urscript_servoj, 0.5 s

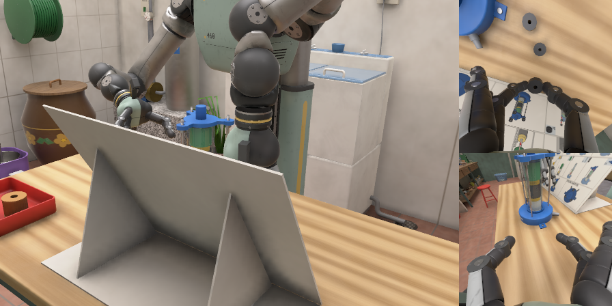R joints 24 28 -36 115 -58 -5 134, 432 93 93, 6 94 -34, 100 -6 0, 70, tips 0 -44 145, 23 103 129, 0 43 146, -23 102 129. L joints -40 127 13 97 -55 23 61, 492 497 84, 0 0 -100, -49 87 0, 20, tips 0 20 145, 23 -87 141, 0 -18 146, -23 -83 143. Torso joints 648. Camera 969 978 438, -62 -70 -35, -75 66 2
servoj([0.4128, 0.4939, -0.6322, 2.0070, -1.0092, -0.0837, 2.3303]) # right
rq_move(114) # right
set_thumb([0.000, -0.044, 0.145]) # right
set_index([0.023, 0.103, 0.129]) # right
set_middle([0.000, 0.043, 0.146]) # right
set_ring([-0.023, 0.102, 0.129]) # right
servoj([-0.6899, 2.2100, 0.2311, 1.6971, -0.9534, 0.4006, 1.0645]) # left
rq_move(214) # left
set_thumb([0.000, 0.020, 0.145]) # left
set_index([0.023, -0.087, 0.141]) # left
set_middle([0.000, -0.018, 0.146]) # left
set_ring([-0.023, -0.083, 0.143]) # left
set_torso([0.648])

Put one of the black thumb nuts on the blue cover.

rq_move(113) # right
set_thumb([0.000, -0.046, 0.145]) # right
servoj([-0.5768, 2.2491, 0.3474, 1.7730, -1.1191, 0.4735, 1.4951]) # left
rq_move(244) # left
set_thumb([0.000, 0.007, 0.140]) # left
set_index([0.023, -0.089, 0.140]) # left
set_middle([0.000, -0.001, 0.140]) # left
set_ring([-0.023, -0.079, 0.145]) # left
